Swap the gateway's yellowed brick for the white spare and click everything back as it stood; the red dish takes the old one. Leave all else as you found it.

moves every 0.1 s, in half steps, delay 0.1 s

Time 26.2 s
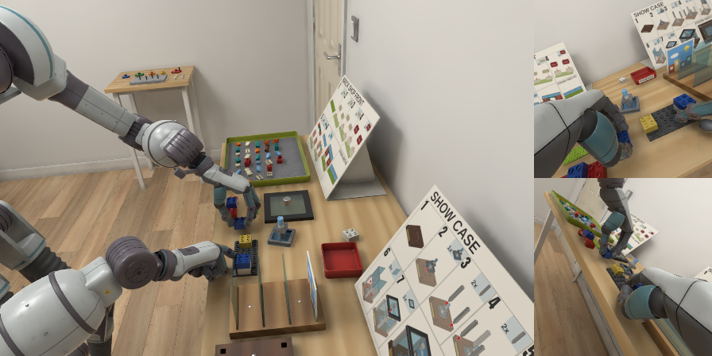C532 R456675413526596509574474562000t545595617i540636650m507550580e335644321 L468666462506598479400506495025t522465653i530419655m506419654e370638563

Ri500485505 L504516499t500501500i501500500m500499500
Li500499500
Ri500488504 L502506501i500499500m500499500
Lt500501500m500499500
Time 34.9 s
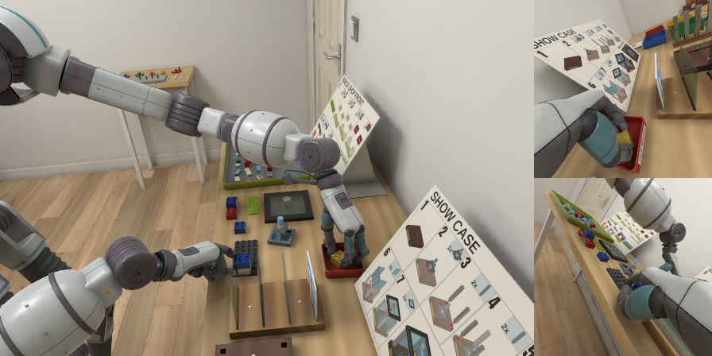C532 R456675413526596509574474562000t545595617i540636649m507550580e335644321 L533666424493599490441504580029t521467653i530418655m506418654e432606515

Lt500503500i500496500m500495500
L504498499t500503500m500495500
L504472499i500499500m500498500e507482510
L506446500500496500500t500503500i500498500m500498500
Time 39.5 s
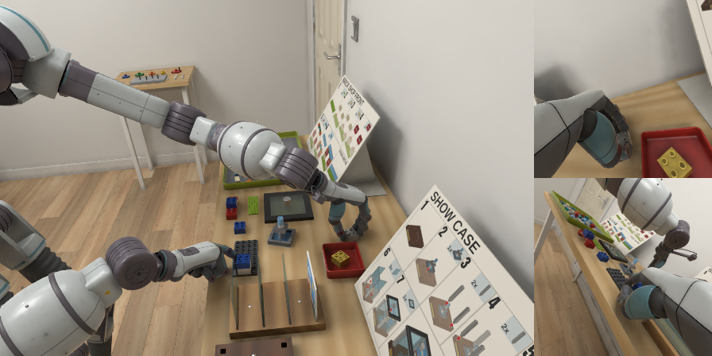C532 R456675413526596510574474562000t545595617i540636649m507550580e335644321 L544667447510599491409506460025t521465653i531421655m506419654e427613517

L504468499
L501492498
Ri500484505 Lt505465487i498524491
hold
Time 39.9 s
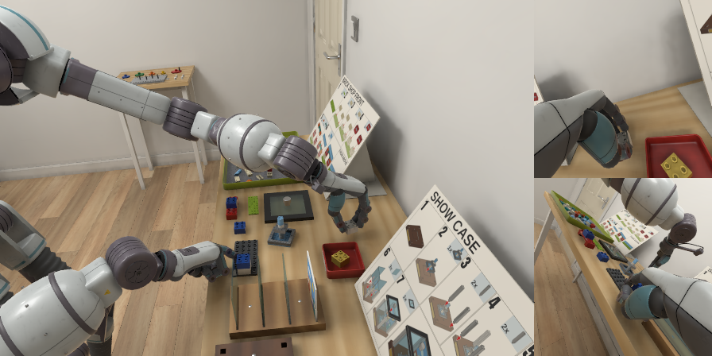C532 R456675413526596510574474562000t545595617i540636650m507550580e335644321 L543660447510599491409506460025t521465653i531421655m506419654e429610519

Ri500485505
L487490500499502498500t504466488i500523492m501511496
L460462499498506494500
Ri500485504 L431446500496510487500
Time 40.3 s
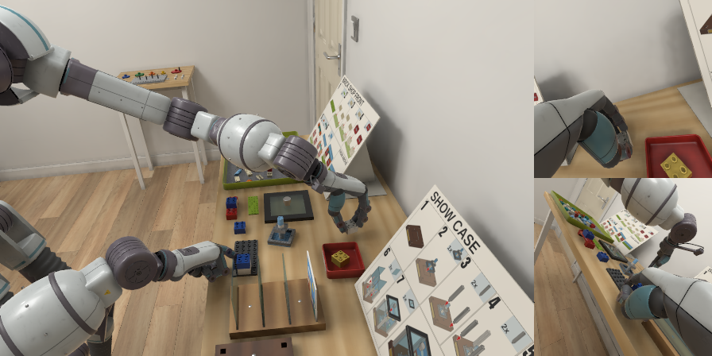C532 R456675413526596510574474562000t545595617i540636650m507550580e335644320 L542659446511599491408506460025t521466653i529420655m506419654e427611523

L409446502492510481500e456520590
L394458502491510478500e446526593
L390462502492510473500t504467488m500511496e440526587
L389470498494510479500i500522492e443524573
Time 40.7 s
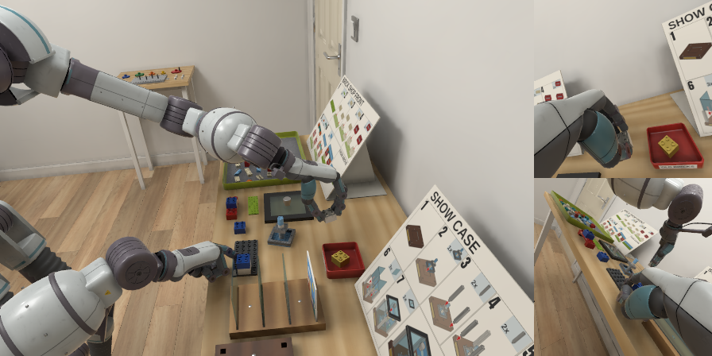C532 R456675413526596510574474562000t545595617i540636649m507550580e335644321 L523647446525596486408519466025t521466653i529420655m506419654e417616541

L389474498497510489500e454514562
L389486498501512498500e461508551
L388498496503514503500e464506546
Ri499484505 L394514496505516511500e469504536
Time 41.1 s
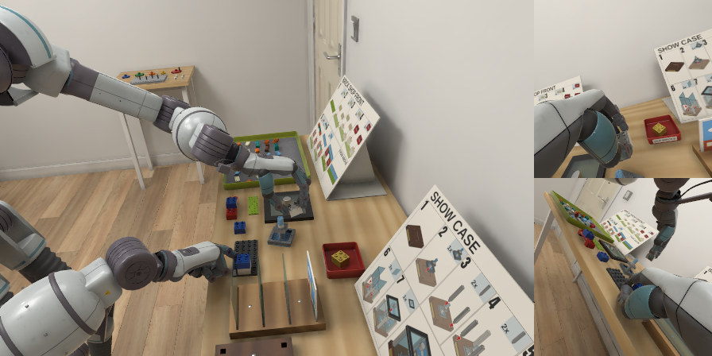C532 R456675413526596510574474562000t545595617i540636649m507550580e335644321 L501642446532593482407527473025t521466653i530420655m506419654e408618552

L407530496508516521500e481500527
L420546497512518528500e489498518
Ri500484505 L427562495513520530500e491500511
L442572494510516526500e488506510
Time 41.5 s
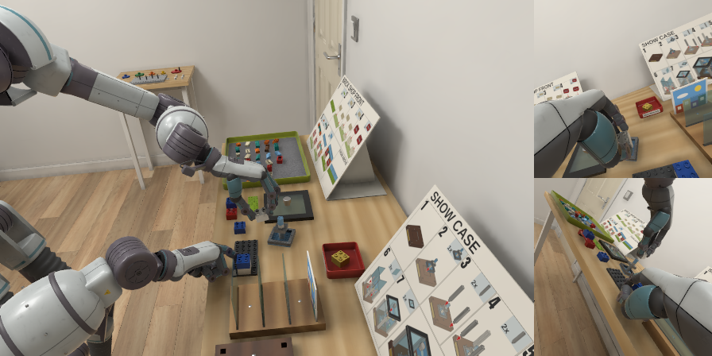C532 R456675413526596509574474562000t545595617i540636649m507550580e335644321 L483646445521597484403518484025t521466653i530420655m506419654e405618555

L464576498505510515500e481514508
L484566501502506508500e481516506
L494548500e486512502
L502524499
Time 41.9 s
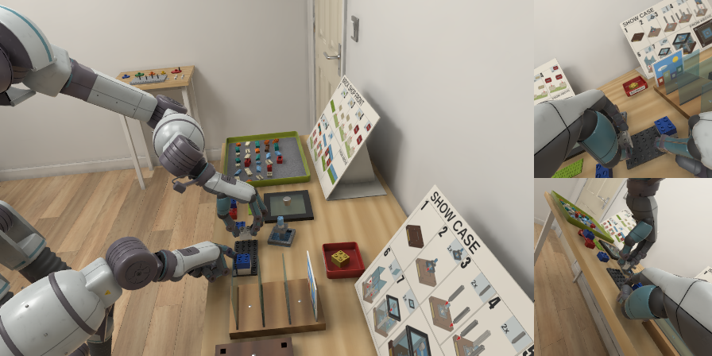C532 R456675413526596510574474562000t545595617i540636649m507550580e335644321 L473660445508599488401507493025t521466653i530420655m506419654e402620557

L504512499
hold
hold
L502510499
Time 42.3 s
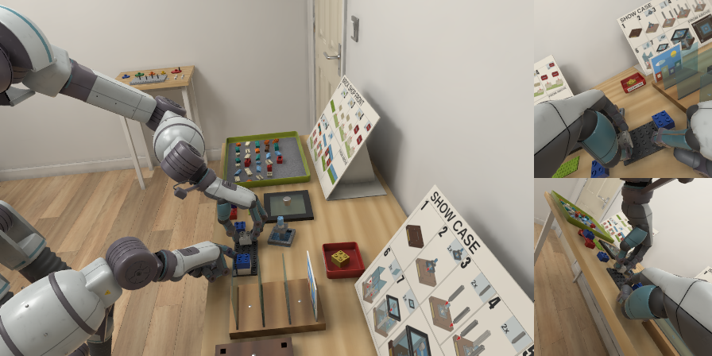C532 R456675413526596510574474562000t545595617i540636649m507550580e335644321 L473663444508599488400507493025t521466653i530420655m506419654e401621557

L500516500499502502500
Ri500483506 L500516500
L502512501
L504512499500500500500
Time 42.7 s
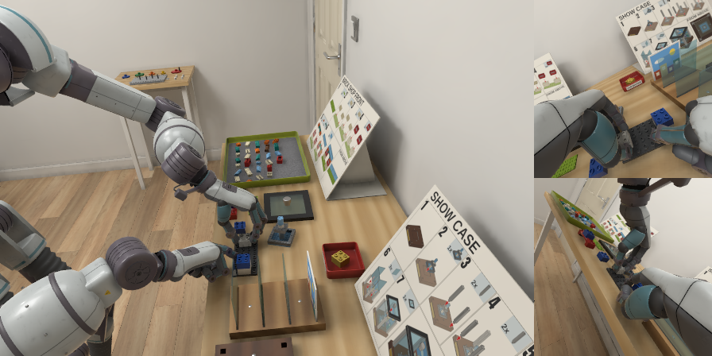C532 R456675413526596510574474562000t545595617i540636650m507550580e335644321 L473665444507599487400506494025t521466653i530420655m506419654e400622557

L504514499
Ri500484505
hold
hold
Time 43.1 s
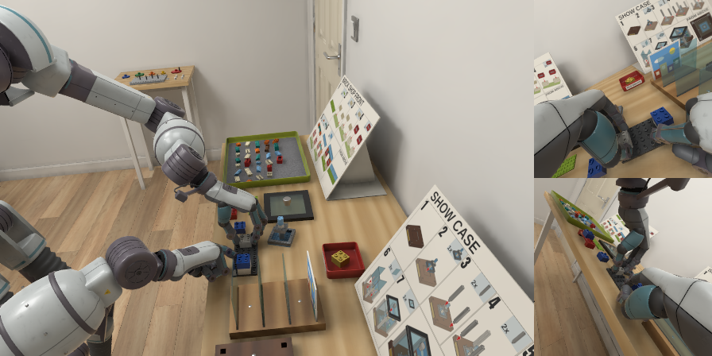C532 R456675413526596509574474562000t545595617i540636650m507550580e335644321 L473666444507599487400506494025t521465653i530420655m506419654e400622557

L502518499
Ri501485504 L502526499
L502530499
L502534499
hold
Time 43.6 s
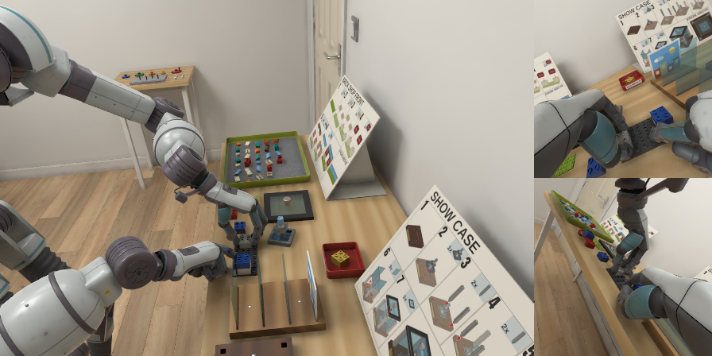C532 R456675413526596509574474562000t545595617i540637649m507550580e335644321 L473667445507599487400506494025t521465653i530420655m506419654e400622557

hold
Ri501483505 L504522499t504466487i499524491m500513495
L502512499t503473492i499519494m500510497
L502508499t501491498i500506498m500503499
